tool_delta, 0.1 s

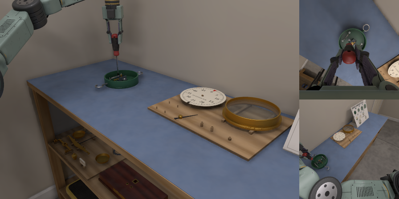R -165 239 1172, 0 100 0, 99 0 -11, 31. Base. Camera 444, -1 42 91, 100 3 0

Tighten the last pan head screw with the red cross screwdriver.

R500500502499500559491 B500500500
